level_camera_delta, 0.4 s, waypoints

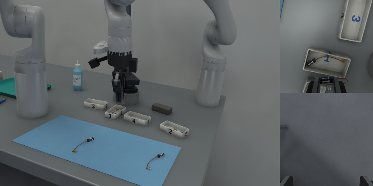R -419 123 263, 0 100 0, -95 0 -31, 85. L -47 264 757, 3 99 10, 10 -10 99, 17. Camera 344, 2 32 95, 100 -7 0

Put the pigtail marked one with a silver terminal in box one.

R500500500 L484503510500531499496
